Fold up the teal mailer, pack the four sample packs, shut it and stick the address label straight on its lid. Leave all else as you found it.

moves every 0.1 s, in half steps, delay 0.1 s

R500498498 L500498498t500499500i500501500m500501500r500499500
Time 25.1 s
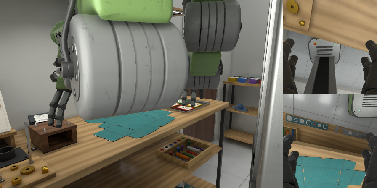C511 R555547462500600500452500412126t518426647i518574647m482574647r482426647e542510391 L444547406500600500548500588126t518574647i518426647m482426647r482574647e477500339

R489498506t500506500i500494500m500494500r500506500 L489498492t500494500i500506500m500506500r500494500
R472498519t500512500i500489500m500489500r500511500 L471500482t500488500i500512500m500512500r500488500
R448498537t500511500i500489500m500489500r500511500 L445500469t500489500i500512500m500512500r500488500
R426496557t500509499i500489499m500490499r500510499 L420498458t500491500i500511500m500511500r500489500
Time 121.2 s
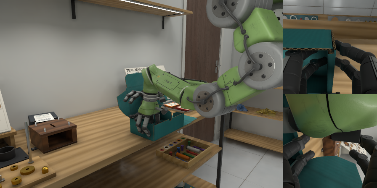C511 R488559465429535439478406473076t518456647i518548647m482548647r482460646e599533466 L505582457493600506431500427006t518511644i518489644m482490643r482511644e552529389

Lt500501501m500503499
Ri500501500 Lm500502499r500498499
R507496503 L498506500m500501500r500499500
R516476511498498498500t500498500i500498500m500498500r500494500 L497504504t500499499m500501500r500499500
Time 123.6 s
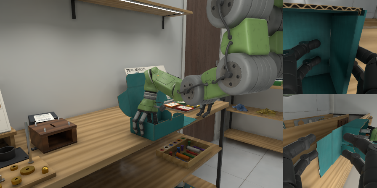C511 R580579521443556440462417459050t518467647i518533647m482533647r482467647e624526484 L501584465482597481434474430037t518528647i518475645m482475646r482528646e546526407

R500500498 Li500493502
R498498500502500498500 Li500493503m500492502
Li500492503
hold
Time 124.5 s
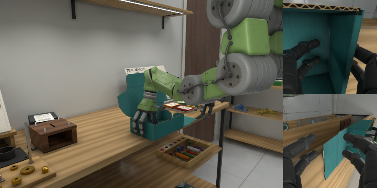C511 R579584520444557440461418458050t518467647i518533647m482533647r482467646e623529483 L501584465482597481434474430038t518528647i518474646m482474646r482528646e546526407

R461504458 Li500490503m500490503
R463488460
R472466474 Li500489502m500490502
R483446491497502504500
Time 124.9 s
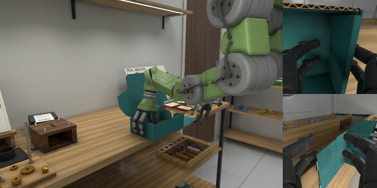C511 R572582512444558441460418458050t518467647i518533647m482533647r482467646e622529476 L501584465482597481434474430038t518528647i518473647m482473647r482528646e546526407

R483436505493504507500 Lm500490502
R473432511488506512500
R464432509482508517500 Li500489502
R460436505480508521500
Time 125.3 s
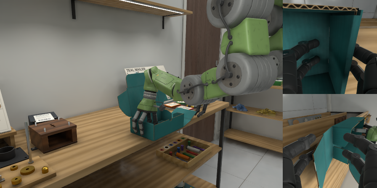C511 R566568514437549440465413466050t518467647i518533647m482533647r482465647e621523478 L501584465482597481434474430039t518528647i518473647m482473647r482528646e546526407

R456440494477508524500
R454446485476506528500r500503500
R454456475474504530500 Lm500490501
R456466465472502531500r500503500
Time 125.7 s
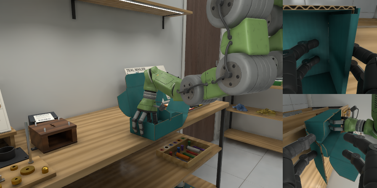C511 R557556511427525436481403483050t519467647i518533647m482533647r482467647e620521479 L501584465482597482434474429040t518528647i518472647m482472647r482528646e546526407

R457478459474500530500t500501499r500501500 Lm500490501
R459488460477498526500r500499500e490526490 Le502504498
R461498458479496523500
R463504458482496519500
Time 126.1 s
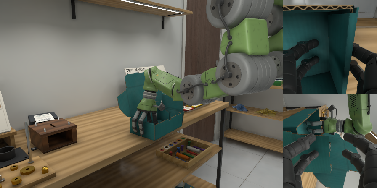C511 R549552504426502433499400499050t519467646i518533647m482533647r482468647e618525477 L501584465482597482434474429040t518528647i518472646m482471647r482528646e546525407

R475520471487496514500
R488536488492496511500
R504546503497494506500t500497501 Lm500492502
R514550513500494500500t500494502
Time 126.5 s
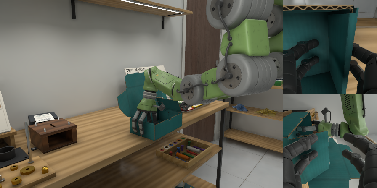C511 R545557500429488431509401508045t519472645i518533647m482533647r482468646e615528482 L501584465482597482434474429040t518528647i518471646m482471647r482528646e546525407

R514546513505496495500t499493502
R507540503510496490500t499491503 Li500491502
R497526493518496483500t500487503m500501500r500494501 Lm500492502
R490510486525498476500t500486502e512514460 Le502504498
